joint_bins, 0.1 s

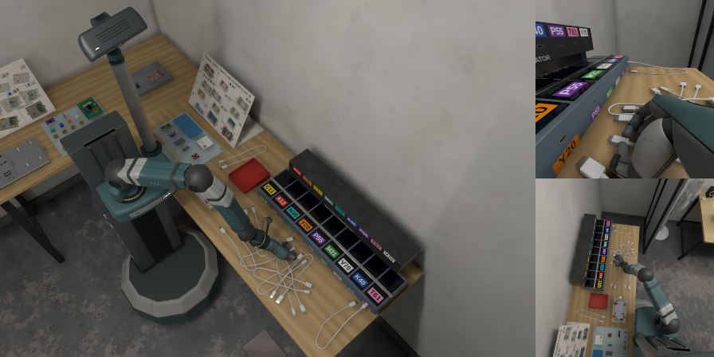R joints -35 69 92 -35 57, 584 413 -3, 8 67 -73, 99 -12 0, 1, tips 18 34 106, 19 58 107, 6 43 72. Torso joints 711. Base. Camera 1183 -140 1703, -46 34 -82, 63 78 -3

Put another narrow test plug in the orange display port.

128 128 128 128 128 0 128 128 128 128 129 129 128 128 127 128 128 128 128
